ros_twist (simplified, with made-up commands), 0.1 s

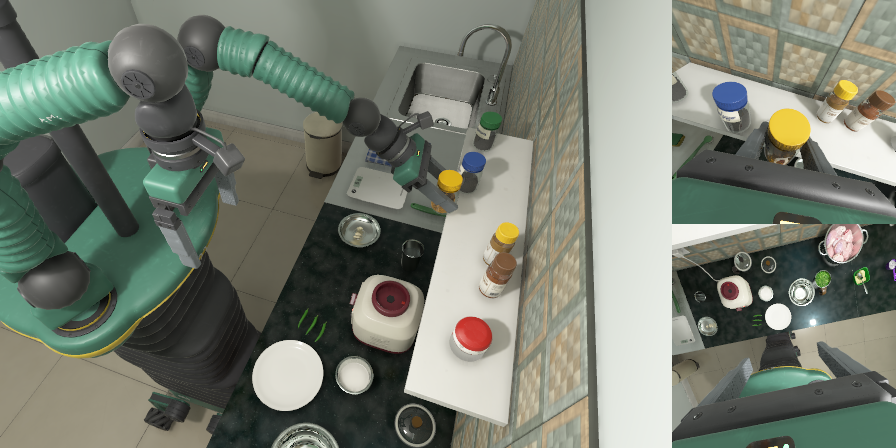R 379 -111 729, 0 0 -100, 0 -100 0, 110. L 720 227 551, 77 5 -63, 6 -100 0, 51. Camera 671 -418 1221, -19 59 -79, 95 30 0

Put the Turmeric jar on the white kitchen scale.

right_twist: {linear: {x: -0.001, y: 0.000, z: 0.000}, angular: {x: 0.00, y: 0.00, z: 0.00}}
right_gripper: {position: 0.110}
left_twist: {linear: {x: -0.219, y: 0.143, z: -0.113}, angular: {x: 0.00, y: -0.02, z: 0.23}}
left_gripper: {position: 0.041}
